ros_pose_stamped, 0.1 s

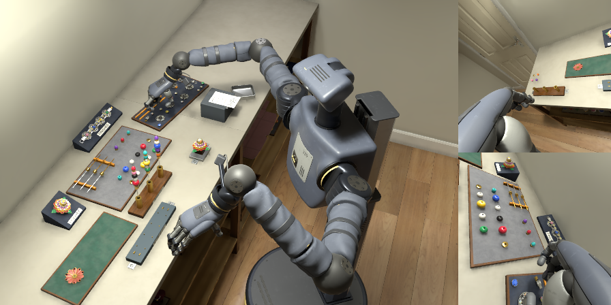R 485 -569 95, 3 1 -100, 99 16 3, 30, tips 16 16 107, 16 78 108, 6 44 74, -10 40 66, -21 39 60. L 531 300 374, 0 0 -100, -100 0 0, 96, tips 15 12 123, 21 -106 124, 4 -106 125, -13 -107 122, -28 -104 102. Base. Camera 676 1073 1420, -20 -69 -69, -96 27 1
right_pose: {position: {x: 0.4852, y: -0.5690, z: 0.0947}, orientation: {x: 0.647, y: 0.762, z: 0.014, w: 0.010}}
right_gripper: {position: 0.0295}
right_thumb: {thumb_x: 0.0158, thumb_y: 0.0162, thumb_z: 0.1072}
right_index: {index_x: 0.0160, index_y: 0.0779, index_z: 0.1080}
right_middle: {middle_x: 0.0063, middle_y: 0.0436, middle_z: 0.0745}
right_ring: {ring_x: -0.0099, ring_y: 0.0400, ring_z: 0.0661}
right_little: {little_x: -0.0214, little_y: 0.0392, little_z: 0.0596}
left_pose: {position: {x: 0.5312, y: 0.3004, z: 0.3742}, orientation: {x: 0.707, y: -0.707, z: 0.000, w: 0.001}}
left_gripper: {position: 0.0960}
left_thumb: {thumb_x: 0.0151, thumb_y: 0.0120, thumb_z: 0.1231}
left_index: {index_x: 0.0211, index_y: -0.1057, index_z: 0.1242}
left_middle: {middle_x: 0.0040, middle_y: -0.1062, middle_z: 0.1253}
left_ring: {ring_x: -0.0125, ring_y: -0.1069, ring_z: 0.1215}
left_little: {little_x: -0.0281, little_y: -0.1044, little_z: 0.1022}
base: {forward: 0.0000, left: 0.0000, turn_left: 0.000}

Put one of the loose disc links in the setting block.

right_pose: {position: {x: 0.4857, y: -0.6020, z: 0.0647}, orientation: {x: 0.643, y: 0.765, z: 0.014, w: 0.012}}
right_gripper: {position: 0.0292}
right_thumb: {thumb_x: 0.0157, thumb_y: 0.0162, thumb_z: 0.1071}
right_index: {index_x: 0.0160, index_y: 0.0780, index_z: 0.1081}
right_middle: {middle_x: 0.0065, middle_y: 0.0437, middle_z: 0.0748}
right_ring: {ring_x: -0.0101, ring_y: 0.0401, ring_z: 0.0664}
right_little: {little_x: -0.0211, little_y: 0.0393, little_z: 0.0600}
left_pose: {position: {x: 0.5313, y: 0.3006, z: 0.3741}, orientation: {x: 0.707, y: -0.707, z: 0.000, w: 0.001}}
base: {forward: -0.0002, left: 0.0000, turn_left: 0.000}
